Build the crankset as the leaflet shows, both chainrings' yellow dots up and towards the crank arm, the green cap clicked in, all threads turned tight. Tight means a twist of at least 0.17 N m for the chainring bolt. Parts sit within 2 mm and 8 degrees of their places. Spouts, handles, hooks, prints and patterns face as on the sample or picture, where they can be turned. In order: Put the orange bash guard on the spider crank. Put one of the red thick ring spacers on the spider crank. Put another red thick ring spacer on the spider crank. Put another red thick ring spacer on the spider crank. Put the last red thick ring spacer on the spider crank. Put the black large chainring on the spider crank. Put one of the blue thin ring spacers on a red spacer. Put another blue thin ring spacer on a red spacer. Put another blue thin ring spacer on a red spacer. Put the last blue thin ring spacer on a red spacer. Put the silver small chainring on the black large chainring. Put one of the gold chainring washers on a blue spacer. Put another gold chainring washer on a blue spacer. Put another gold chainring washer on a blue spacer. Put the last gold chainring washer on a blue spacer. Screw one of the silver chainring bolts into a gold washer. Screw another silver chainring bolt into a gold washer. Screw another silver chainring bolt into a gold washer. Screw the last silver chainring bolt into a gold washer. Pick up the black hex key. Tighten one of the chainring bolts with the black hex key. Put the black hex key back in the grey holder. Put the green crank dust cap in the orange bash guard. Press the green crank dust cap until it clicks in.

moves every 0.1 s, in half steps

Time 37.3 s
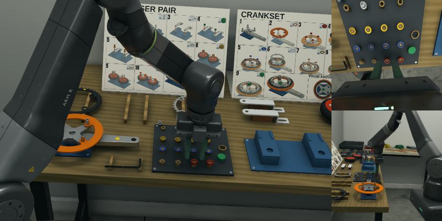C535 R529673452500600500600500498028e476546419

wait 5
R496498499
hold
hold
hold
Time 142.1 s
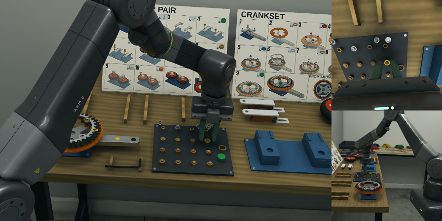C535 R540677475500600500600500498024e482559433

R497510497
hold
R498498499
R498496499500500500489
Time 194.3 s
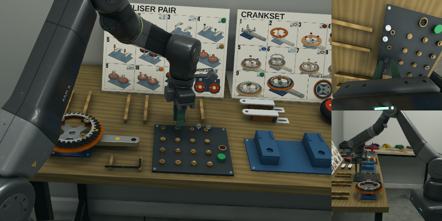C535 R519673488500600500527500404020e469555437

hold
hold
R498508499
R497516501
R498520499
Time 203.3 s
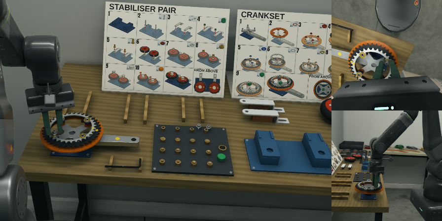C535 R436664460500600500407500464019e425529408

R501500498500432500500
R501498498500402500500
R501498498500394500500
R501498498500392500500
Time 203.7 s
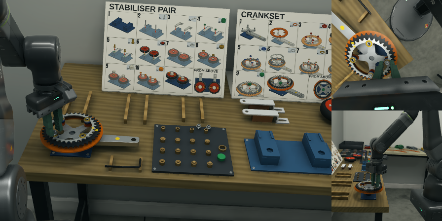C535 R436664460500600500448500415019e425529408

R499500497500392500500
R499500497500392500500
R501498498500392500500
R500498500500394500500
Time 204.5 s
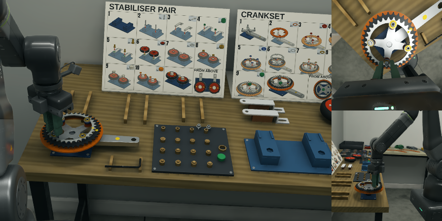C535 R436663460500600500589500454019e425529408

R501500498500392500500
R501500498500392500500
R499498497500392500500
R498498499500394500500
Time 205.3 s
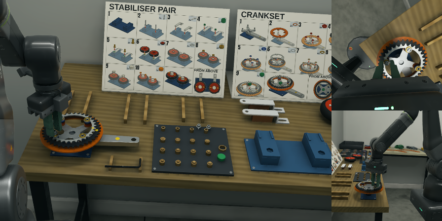C535 R436663460500600500548500588019e426529408

R501500498501392498500
R501500498501392498500
R499498497500394500500
R501498498500394500500
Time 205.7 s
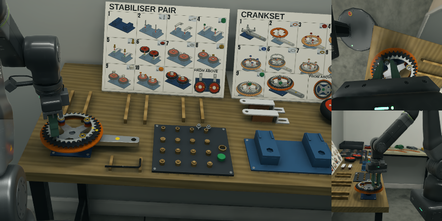C535 R436663460500600500468500595019e425529407

R500500500500392500500
R500500500500392500500
R501498498500392500500
R501498498500418500500
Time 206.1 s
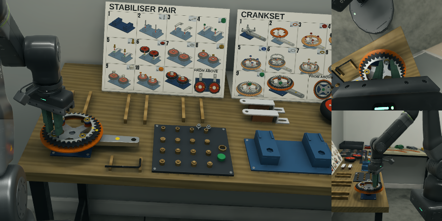C535 R436663460500600500405500531019e425529407

R499500497500462500500
R498500499500490500500
hold
R501498498500500500481
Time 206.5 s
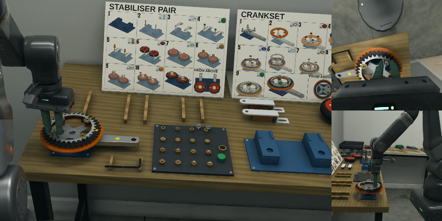C535 R436663460500600500401500514019e425529408

hold
hold
hold
hold
hold
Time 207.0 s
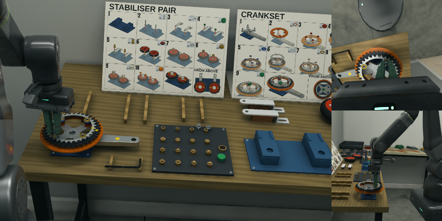C535 R436663460500600500401500514009e425529407

R500500500502526501500
R500500500502568501500
R500500500500598500500
R501500498500606500500
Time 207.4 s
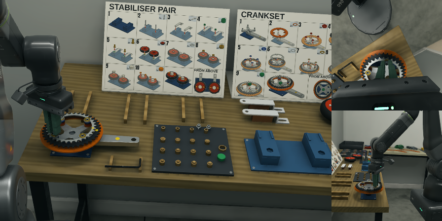C535 R436663460500600500417500556009e425529407

R501500498500606500500
R501500498500608500500
R501500498500608500500
R501500498500608500500
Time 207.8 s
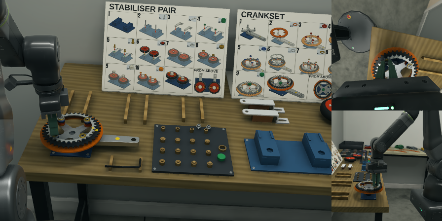C535 R436663460500600500484500599009e425529407

R501500498500608500500
R501500498500606500500
R501500498499606502500
R501500498499608502500
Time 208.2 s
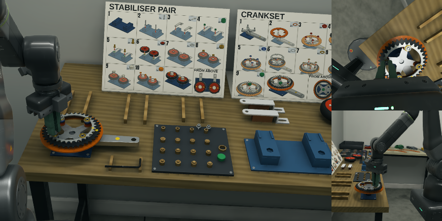C535 R436663460500600500561500579009e425529407

R501500498500608500500
R501500498500608500500
R501500498500608500500
R501500498500608500500
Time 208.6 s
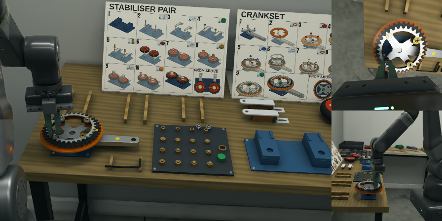C535 R436663460500600500600500508009e425529407

R501500498500606500500
R501500498500606500500
R501500498499608502500
R501500498499608502500
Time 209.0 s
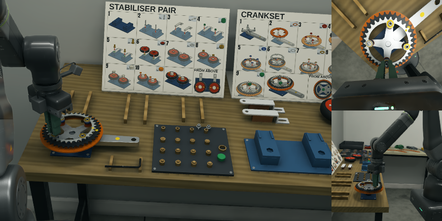C535 R436663460500600500574500433009e425529407

R501500498500608500500
R501500498500608500500
R501500498500608500500
R501500498500606500500
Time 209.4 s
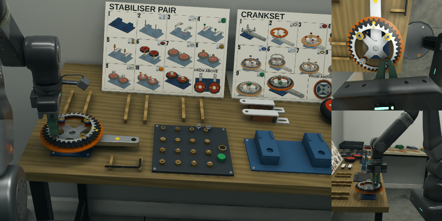C535 R436663460500600500501500400009e426529407

R501500498500606500500
R501500498500608500500
R501500498500608500500
R501500498500608500500
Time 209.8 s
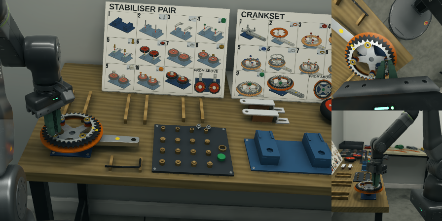C535 R436663460500600500435500424009e426529407

R501500498500582500500
R501500498500538500500
R501500498500510500500
hold
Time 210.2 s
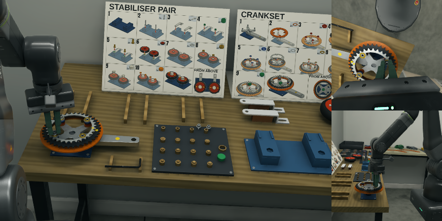C535 R436663460500600500407500463009e425529407

hold
R501500498500500500510
hold
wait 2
R500500500
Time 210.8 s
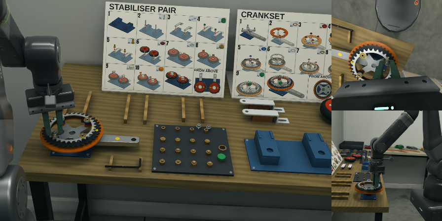C535 R436664460500600500407500463019e426529408

hold
R500500500500476500500
R501498498500432500500
R501498498500402500500
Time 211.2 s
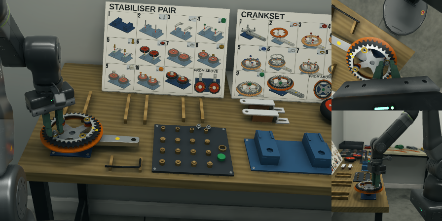C535 R436664460500600500425500434019e426529408

R499500497500394500500
R498500499500392500500
R500498500500392500500
R500498500500392500500
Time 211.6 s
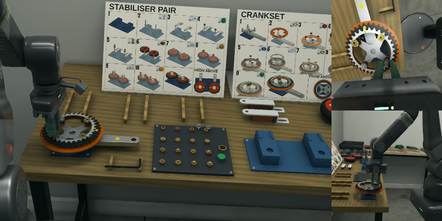C535 R436664460500600500497500400019e425529408

R501500498500392500500
R501500498500394500500
R501500498500394500500
R500498500500392500500
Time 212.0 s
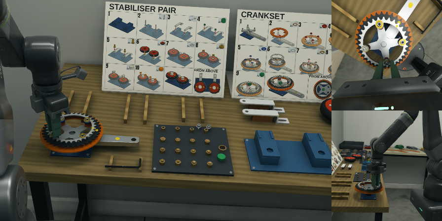C535 R436664460500600500571500430019e425529408

R500498500500392500500
R499500497500394500500
R499500497500394500500
R501498498500392500500
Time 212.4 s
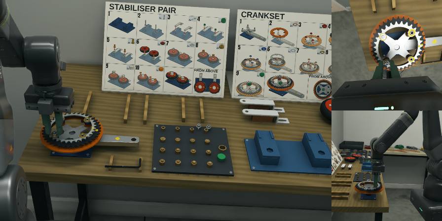C535 R436664460500600500600500494019e425529408

R500498500500392500500
R500500500500392500500
R501500498500392500500
R501500498500394500500
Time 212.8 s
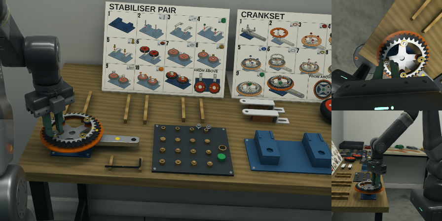C535 R436664460500600500565500576019e425529408

R501498498500394500500
R500498500500392500500
R500500500502392501500
R501500498502392501500
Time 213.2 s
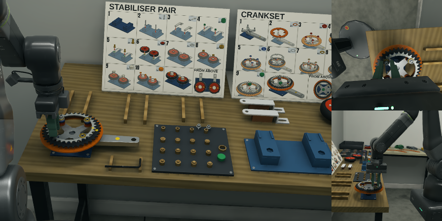C535 R436664460500600500498500600019e425529408

R501498498500394500500
R499498497500394500500
R499500497500392500500
R501500498501392498500
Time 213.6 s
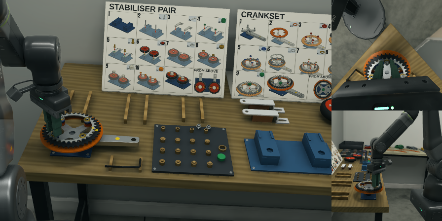C535 R436664460500600500426500567019e425529408

R500500500500392500500
R500498500500418500500
R501498498500462500500
hold
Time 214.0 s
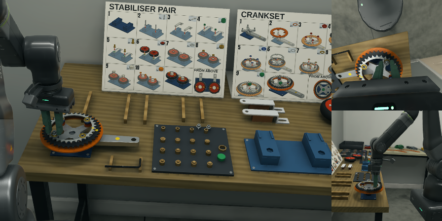C535 R436663460500600500401500515019e425529408

hold
R500500500502500501481
hold
R501500498500500500500
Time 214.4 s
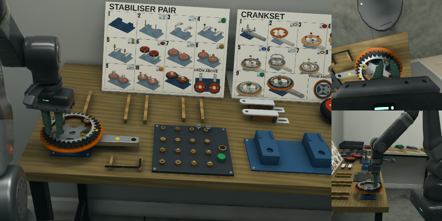C535 R436664460500600500401500515010e425529408

hold
hold
hold
R501500498500524500500
R501500498500568500500
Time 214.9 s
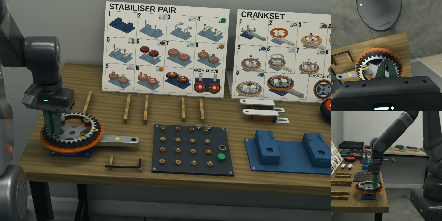C535 R436664460500600500402500522009e425529408

R501500498500598500500
R501500498500606500500
R501500498500608500500
R501500498500608500500
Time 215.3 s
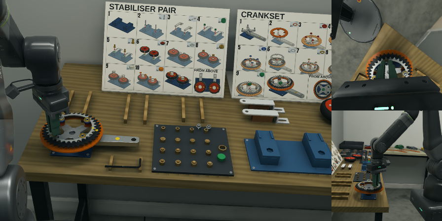C535 R436664460500600501446500584009e425529407

R501500498500608500500
R501500498500608500500
R501500498499606502500
R501500498499606502500
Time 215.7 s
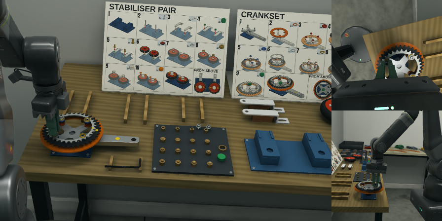C535 R436664460500600500525500597009e426529408

R501500498500608500500
R501500498498608499500
R501500498498608499500
R501500498500608500500
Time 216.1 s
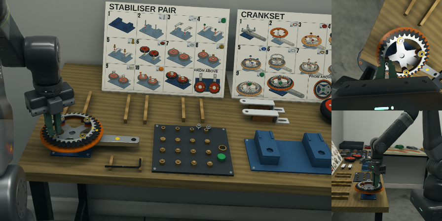C535 R436664460500600500588500547009e425529408

R500500500500606500500
R500500500500606500500
R500500500500608500500
R501500498502608501500
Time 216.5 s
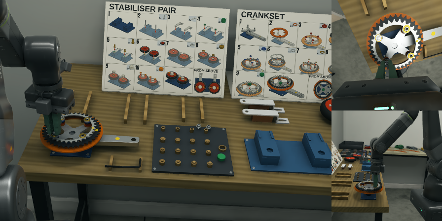C535 R436664460500600500597500478009e425529408

R501500498502608501500
R501500498500608500500
R501500498500608500500
R501500498500608500500
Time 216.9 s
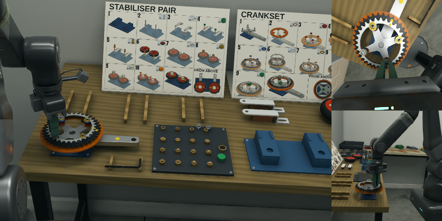C535 R436664460500600500540500408009e425529408

R501500498500606500500
R501500498500606500500
R501500498500608500500
R501500498500608500500
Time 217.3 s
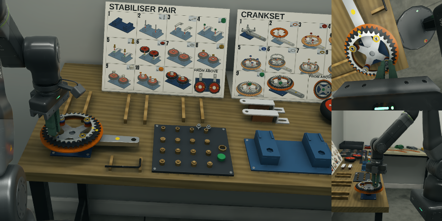C535 R436664460500600500460500408009e425529408

R501500498500608500500
R501500498500608500500
R501500498500582500500
R501500498500538500500
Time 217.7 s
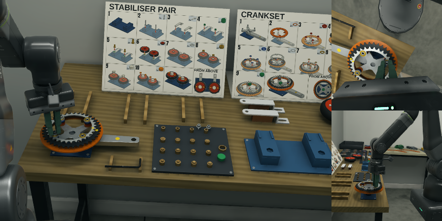C535 R436664460500600500411500455009e425529408

R501500498500510500500
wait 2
R501500498500500500510
R501500498500500500509
hold
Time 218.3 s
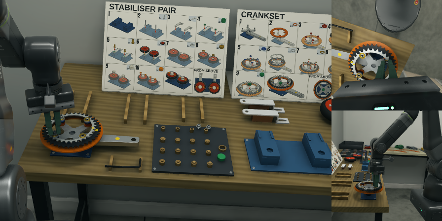C535 R436664460500600500407500464009e425529408

hold
hold
hold
R500498500500474500500
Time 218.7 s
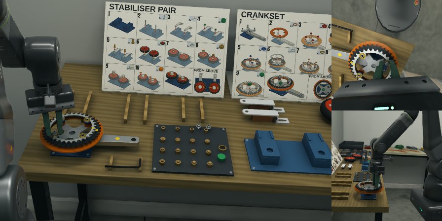C535 R436664460500600500407500464018e425529408

R500498500500432500500
R501500498500402500500
R501500498500394500500
R499498497500392500500
